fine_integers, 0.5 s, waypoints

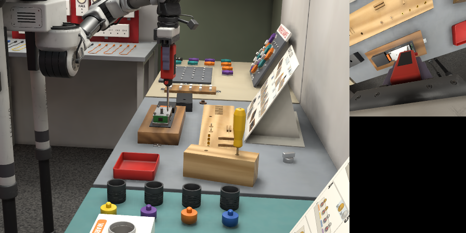R 565 94 1102, 1 1 -100, -14 -99 -1, 42. Base. Camera 719 -1506 1405, -8 96 -28, 100 9 2
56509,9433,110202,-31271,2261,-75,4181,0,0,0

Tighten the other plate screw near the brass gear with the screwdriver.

52979,9625,113202,-31161,3463,-100,3181,-25,-15,4
